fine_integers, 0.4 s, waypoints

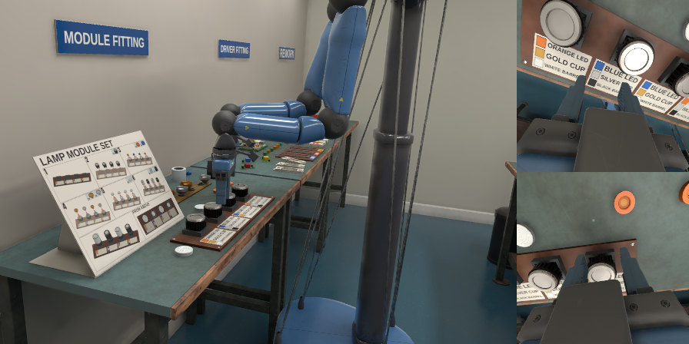R 447 16 890, 0 1 -100, -14 -99 -1, 49. L 403 309 900, 0 0 -100, 3 -100 0, 49. Base. Camera 134 1548 1314, 13 -96 -25, -99 -14 4
44738,1632,88983,-31267,2269,-41,4873,40269,30857,89981,-31376,-522,-78,4915,0,0,0

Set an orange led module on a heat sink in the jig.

47717,-13605,84923,-31292,2848,-98,4873,40252,30852,89918,-31413,-522,-9,4915,0,-7,-2
